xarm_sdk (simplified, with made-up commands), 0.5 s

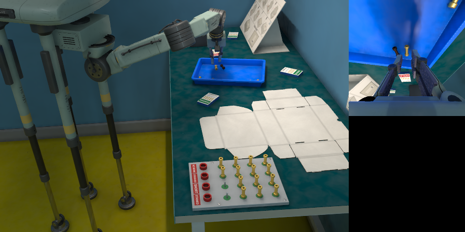R 543 474 67, -12 32 -94, -93 -38 -1, 22. Base. Camera 1121 -1182 839, -38 76 -53, 91 41 -7
arm.set_servo_cartesian([543.3, 473.8, 66.9, -179.6, 19.8, -67.6])
arm.set_gripper_position(156)
base.move(0.0, 0.0, 0.0)

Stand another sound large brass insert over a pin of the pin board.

arm.set_servo_cartesian([543.1, 474.5, 58.6, -179.7, 19.8, -67.8])
